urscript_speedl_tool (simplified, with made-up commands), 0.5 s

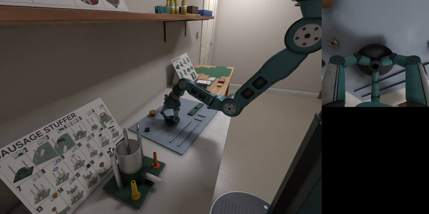R 46 529 815, -1 100 0, 99 1 -17, 27, tips 0 -22 136, 18 11 136, -19 11 135. Base. Camera 1414, -2 47 88, 100 5 0

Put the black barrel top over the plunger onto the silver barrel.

speedl(in_tool([-0.158, -0.050, -0.141, -0.01, 0.01, -0.27]), a=5)
rq_move(235)
set_thumb([0.000, 0.004, -0.002])
set_index([-0.002, -0.003, -0.003])
set_middle([0.004, -0.003, -0.003])
set_base([0.000, 0.000, 0.000])
